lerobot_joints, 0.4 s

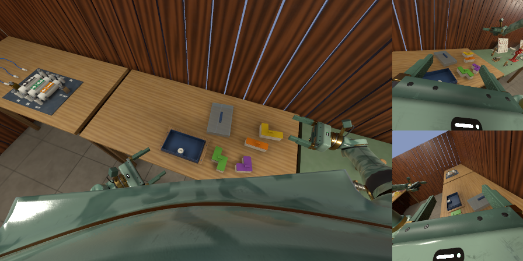R joints 9 41 -5 33 -81 114 -155, 356 -432 352, 53 84 -7, 83 -54 -14, 110. L joints -23 8 5 83 131 -75 79, 278 146 295, 55 -83 -9, -83 -55 -3, 110. Torso joints 712. Base. Camera 75 -5 912, 47 -4 -88, -8 -100 0
{"right_j1.pos": 8.8, "right_j2.pos": 41.4, "right_j3.pos": -5.4, "right_j4.pos": 32.9, "right_j5.pos": -80.7, "right_j6.pos": 114.3, "right_j7.pos": -155.3, "right_grip.pos": 100, "left_j1.pos": -22.9, "left_j2.pos": 7.9, "left_j3.pos": 4.7, "left_j4.pos": 83.1, "left_j5.pos": 130.5, "left_j6.pos": -75.1, "left_j7.pos": 79.2, "left_grip.pos": 100, "t1.pos": 711.7, "forward.pos": 0.0, "left.pos": 0.0, "turn_left.pos": 0.0}

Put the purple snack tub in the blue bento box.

{"right_j1.pos": 8.8, "right_j2.pos": 41.5, "right_j3.pos": -5.3, "right_j4.pos": 33.0, "right_j5.pos": -80.6, "right_j6.pos": 114.1, "right_j7.pos": -155.1, "right_grip.pos": 100, "left_j1.pos": -17.3, "left_j2.pos": 9.6, "left_j3.pos": 4.9, "left_j4.pos": 76.2, "left_j5.pos": 130.8, "left_j6.pos": -75.1, "left_j7.pos": 79.4, "left_grip.pos": 100, "t1.pos": 711.7, "forward.pos": 0.0, "left.pos": -0.1, "turn_left.pos": 0.0}
